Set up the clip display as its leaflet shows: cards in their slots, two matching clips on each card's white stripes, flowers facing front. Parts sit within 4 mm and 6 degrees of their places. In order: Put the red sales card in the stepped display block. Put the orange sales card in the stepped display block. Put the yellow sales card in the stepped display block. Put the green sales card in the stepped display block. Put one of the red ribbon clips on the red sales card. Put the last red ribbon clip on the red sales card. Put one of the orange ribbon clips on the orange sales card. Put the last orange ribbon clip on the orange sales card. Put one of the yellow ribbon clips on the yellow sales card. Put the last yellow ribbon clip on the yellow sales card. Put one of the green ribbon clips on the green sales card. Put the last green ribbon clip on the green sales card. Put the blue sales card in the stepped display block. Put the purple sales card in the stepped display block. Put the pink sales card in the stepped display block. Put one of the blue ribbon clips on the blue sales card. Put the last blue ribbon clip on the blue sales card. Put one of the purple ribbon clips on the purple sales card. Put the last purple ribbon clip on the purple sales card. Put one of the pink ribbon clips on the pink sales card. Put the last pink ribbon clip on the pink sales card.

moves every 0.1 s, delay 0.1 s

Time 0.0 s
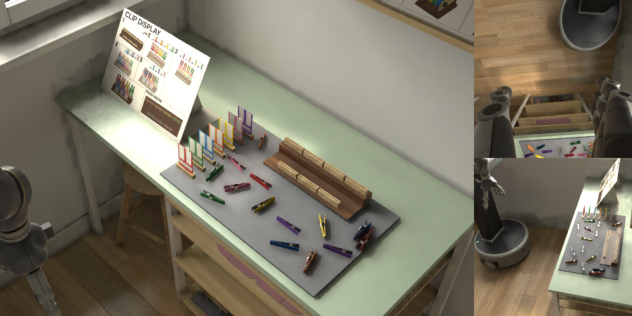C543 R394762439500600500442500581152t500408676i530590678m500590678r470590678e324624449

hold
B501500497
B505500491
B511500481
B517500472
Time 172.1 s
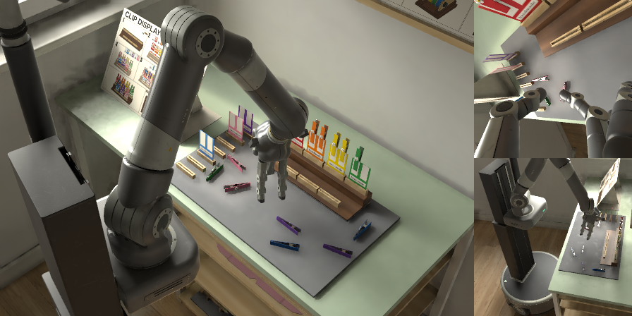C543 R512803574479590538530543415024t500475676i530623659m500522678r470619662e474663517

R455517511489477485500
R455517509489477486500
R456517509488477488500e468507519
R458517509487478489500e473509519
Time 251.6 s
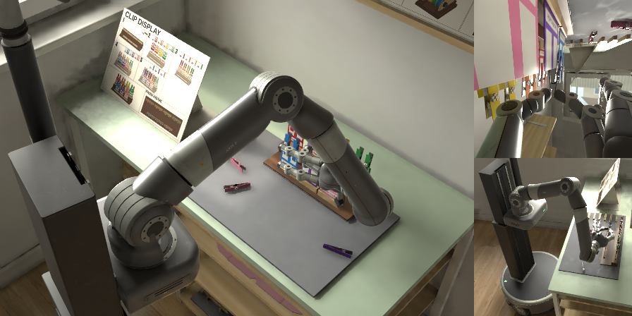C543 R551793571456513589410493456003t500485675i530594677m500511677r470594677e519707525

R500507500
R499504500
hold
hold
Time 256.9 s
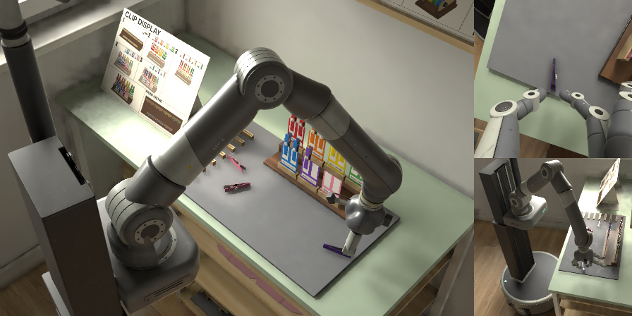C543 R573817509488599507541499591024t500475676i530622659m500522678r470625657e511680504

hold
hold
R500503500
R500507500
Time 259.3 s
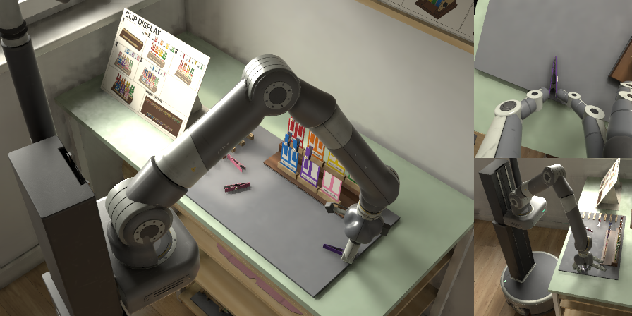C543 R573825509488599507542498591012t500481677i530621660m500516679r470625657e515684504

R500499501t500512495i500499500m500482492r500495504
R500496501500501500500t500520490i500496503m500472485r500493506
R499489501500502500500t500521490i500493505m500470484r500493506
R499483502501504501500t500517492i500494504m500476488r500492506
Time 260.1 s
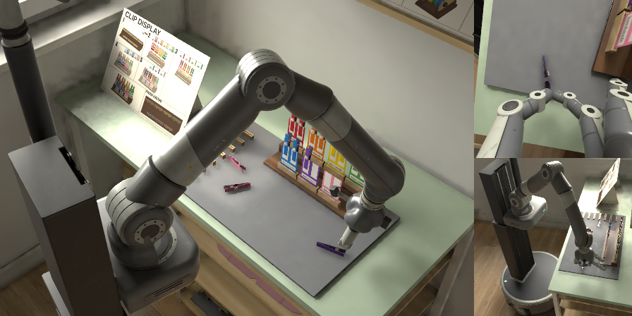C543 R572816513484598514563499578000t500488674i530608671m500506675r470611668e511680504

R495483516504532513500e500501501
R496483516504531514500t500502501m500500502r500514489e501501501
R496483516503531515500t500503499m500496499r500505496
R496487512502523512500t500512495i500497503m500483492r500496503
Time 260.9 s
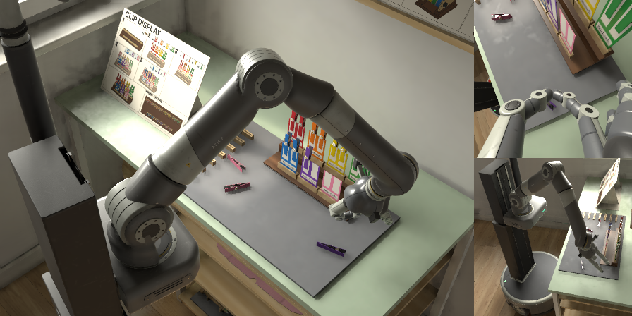C543 R569805523473590534595518525000t500488676i530616663m500507678r470617663e511680505

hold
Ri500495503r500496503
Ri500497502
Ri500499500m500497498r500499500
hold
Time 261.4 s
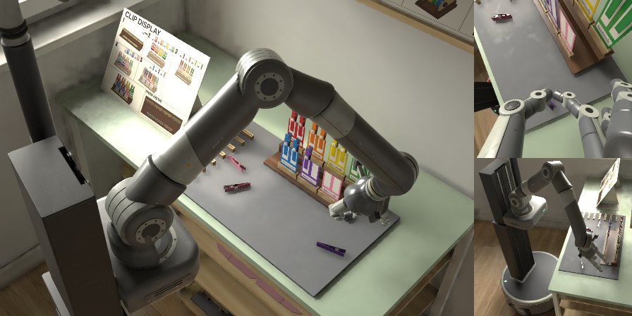C543 R569805523473590534595518525000t500488676i530609669m500508678r470609669e511680505

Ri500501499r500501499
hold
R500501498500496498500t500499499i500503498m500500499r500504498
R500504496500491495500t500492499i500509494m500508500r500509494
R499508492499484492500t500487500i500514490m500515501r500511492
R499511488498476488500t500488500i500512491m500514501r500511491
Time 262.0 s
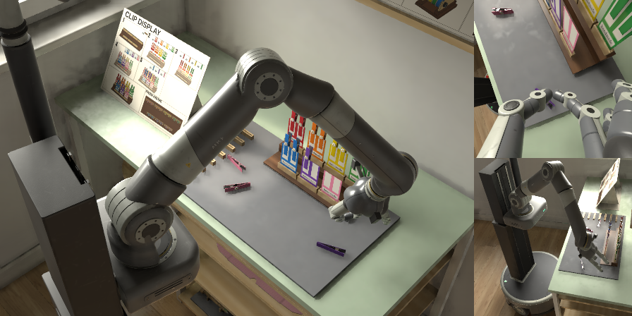C543 R569806522475591532594515532000t500486675i530613666m500510677r470614666e511680505

R499514485497471487500
R499514485496469487500
R499515486496469488500t500499500m500501500
R499513486496470490500
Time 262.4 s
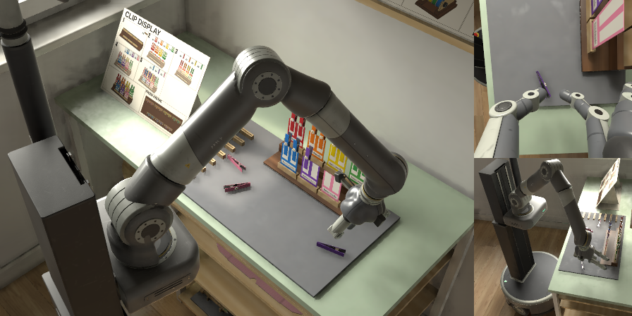C543 R569812516481596519574501567025t500475676i530625657m500523678r470624657e509678504

R499510489496477493500m500499500
R500506493497485495500
R499503497498492497500t500501500
R500501498499497499500
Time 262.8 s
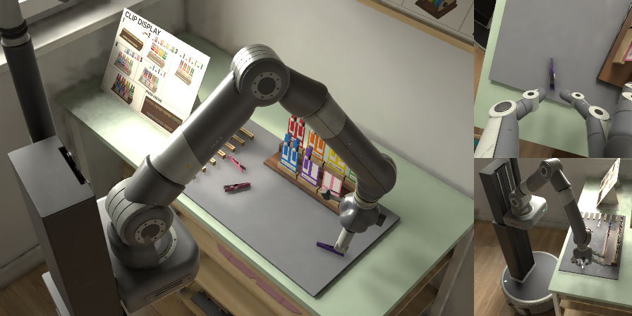C543 R569817511487599509546498589025t500475676i530625657m500523678r470625657e509677504

R500501499
hold
hold
hold
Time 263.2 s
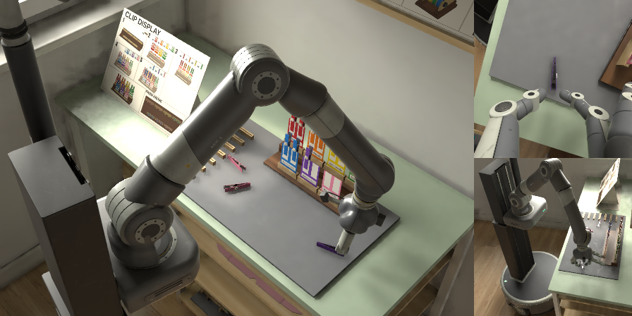C543 R569817510488599508543498590024t500475675i530625657m500522678r470625657e509677504

R500503500
R500507501
R499511502e504506506
R499514502
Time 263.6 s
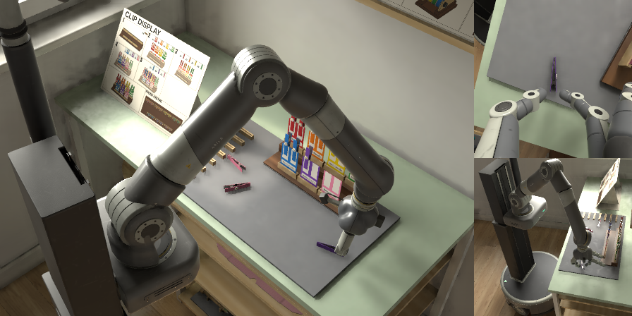C543 R569819511488599508544498590024t500475675i530625657m500522678r470625657e509678504

R499514501
R500512500
R501508500500500499500
R500505500
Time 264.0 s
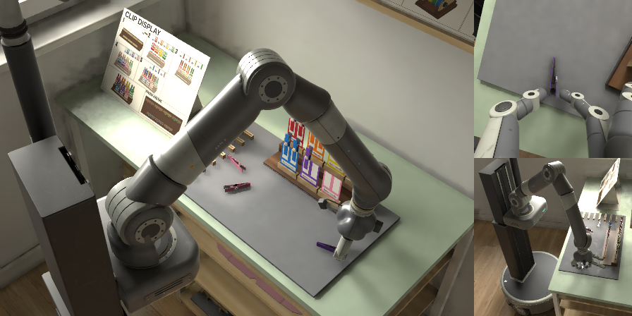C543 R569825511488599508544498590024t500475675i530625657m500522678r470625657e512681506

hold
hold
hold
Rt500503500m500496500
Rt500504500m500495500
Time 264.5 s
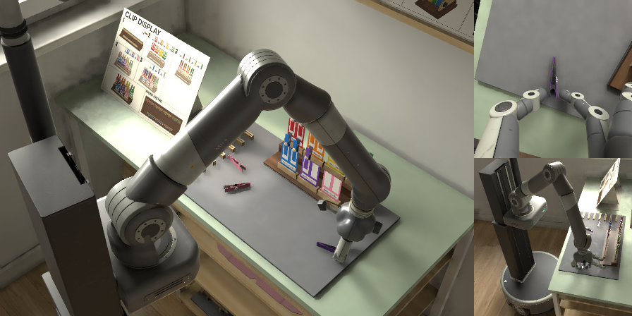C543 R569826511488599508544498590023t500476675i530625657m500522678r470625657e512682506

Rt500504500m500495500
Rt500504500m500495500
Rt500504500m500495500
Rt500504501m500495500
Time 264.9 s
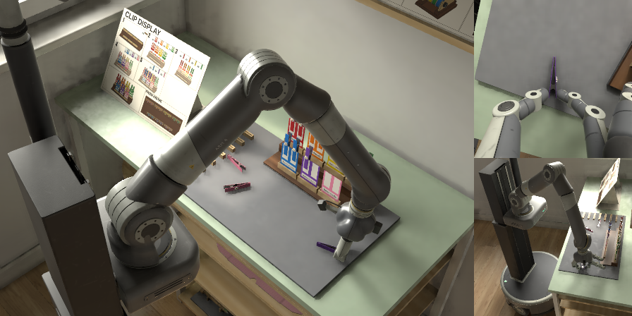C543 R569826511488599508544498590013t500480675i530625657m500516678r470625657e512682506

Rt500499500m500498499
Rt500507497i500498502m500487494r500497503
R500498500t500514493i500494505m500476488r500493506
R500495500t500520490i500491508m500470484r500493506
R500489501500501500500t500519491i500492507m500474486r500492506
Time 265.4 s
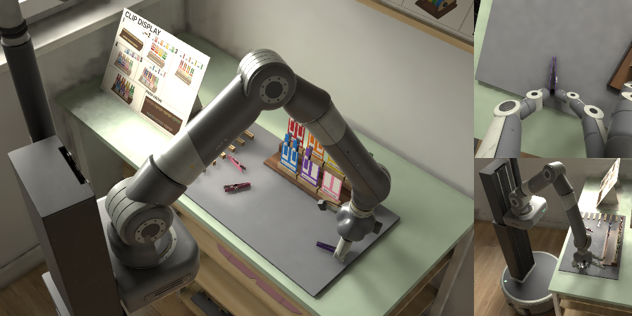C543 R569825511488599508544498590006t500482675i530623659m500511677r470622659e512682506

R499484502501504501500t500516493i500492506m500479490r500492506
R498480506502512504500t500510496i500492506m500487494r500492506
R498480509503520507500t500507498i500494504m500492497r500492505
R498482513504527509500t500508497m500490496r500492505
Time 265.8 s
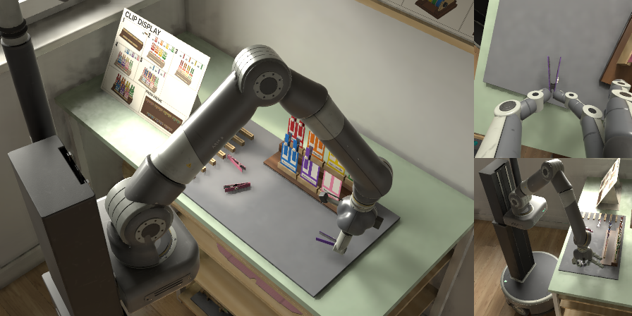C543 R568819512487599510551498586003t500484674i530610669m500510676r470612667e509678505

R498482515504531511500t500510496m500487494r500492505
R497483516504532513500t500513495i500497502m500483493r500492505
R497483516503532514500t500514494i500496502m500480491r500493504e501503503
R497484515502531515500t500516493m500477489e501503504
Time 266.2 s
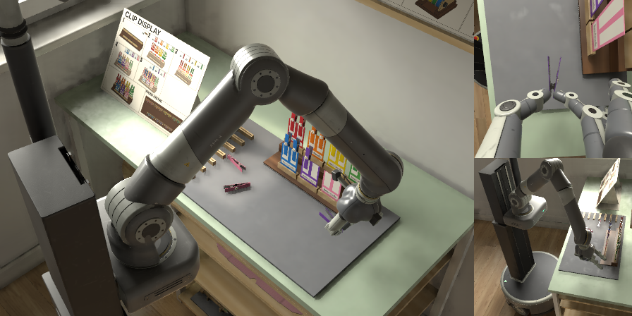C543 R567811519479595523584505555003t500484675i530608670m500510676r470603673e509678505

R497484516502530516500t500518492i500498501m500475487e502503502
R497484516502529517500i500496502r500498501e503504501
R497484515501529518500m500474487
R497484516500529519500t500518492
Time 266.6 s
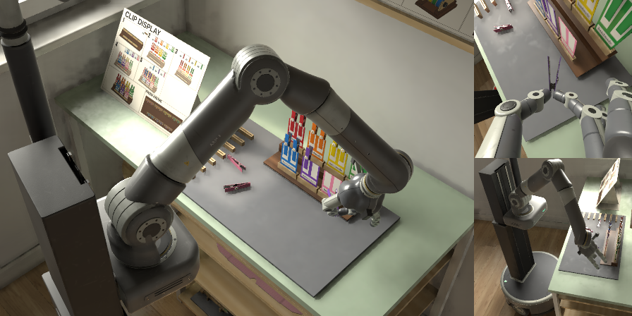C543 R565803526471588537596526512003t500484674i530603673m500510676r470598675e509679506

R496485516500528521500i500497501
R496487516500527522500
R497488515499526522500i500497501r500499500
R497488515498525523500i500496502
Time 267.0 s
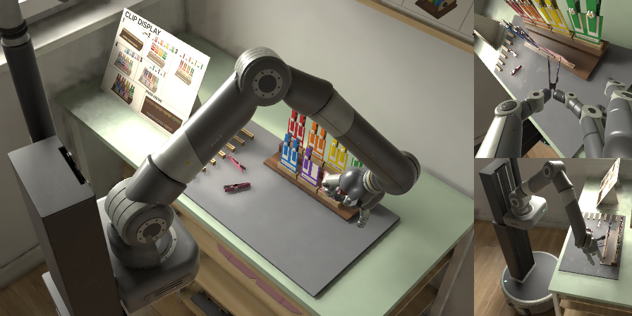C543 R564796534465579551579554472002t500484674i530598675m500510677r470597676e511681508

R497488516498524524500
R497488516497523525500r500498500
R496488516497522526500e506511507
R496488516497521527500
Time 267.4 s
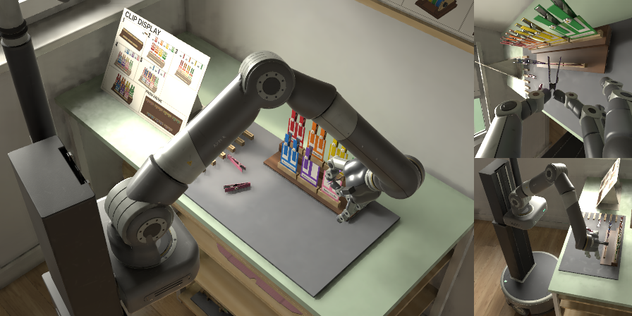C543 R562791541459567562539574446002t500484675i530595677m500510677r470596676e513684509

R496489517496520528500
R497489516496518529500
R497488516496517529500
R497489516495516529500
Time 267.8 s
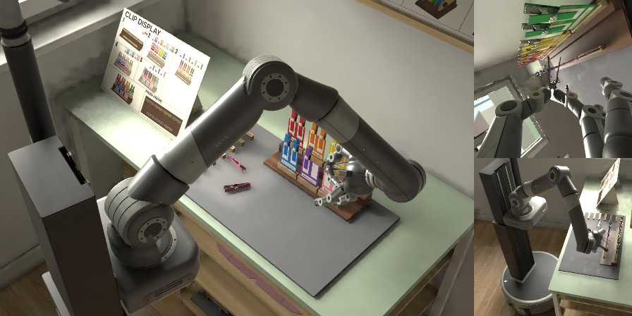C543 R561785548454553572488576436002t500484675i530594677m500510677r470594676e515689512

R496489516494515530500
R496489516494514531500
R496488517495513531500
R496489517495511532500
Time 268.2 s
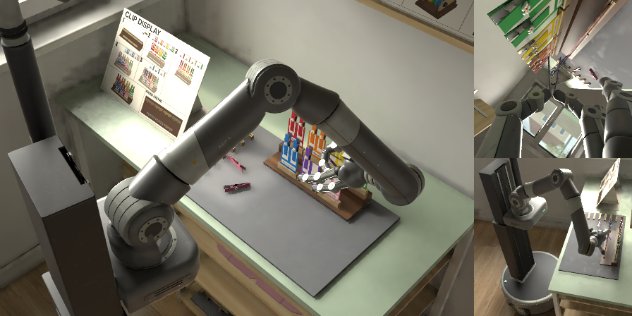C543 R559779556451537579442553439002t500484675i530594677m500510677r470594676e516693515

R496490516494509532500
R497492515494508530500e506508500
R497497514495506528500e508506494
R498510509497504519500e511512495
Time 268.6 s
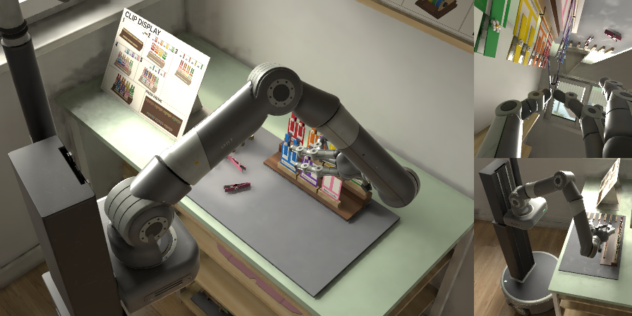C543 R558775563450521584416512447002t500484675i530594677m500510677r470594676e518696517

R499521504498502510500
R499520502499501504500
R500513501t500514494i500499500m500482492r500499501
R500507500t500508497i500498501m500490496r500498501
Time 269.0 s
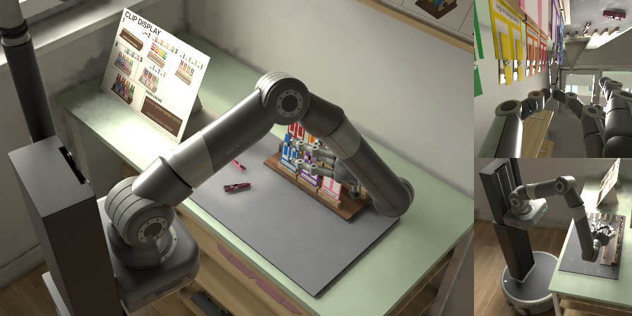C543 R557781566449514585414493450002t500484675i530594677m500510677r470594676e522702517

R500503499500500500500i500499500m500491497r500499501
Rt500508497
Ri500501499m500490496r500501500
hold
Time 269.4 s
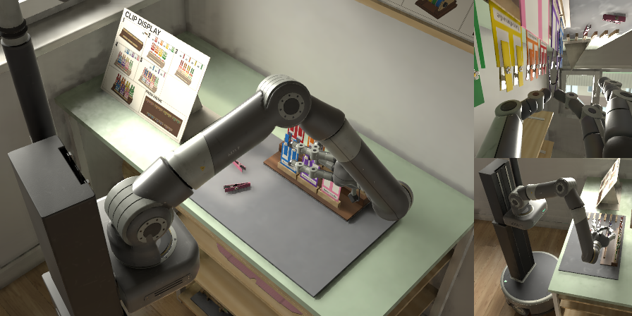C543 R557783566449513585414493450004t500484675i530593677m500511678r470593677e522704517

Rm500488495
R500501500
R500505500
R500510500
R500516500
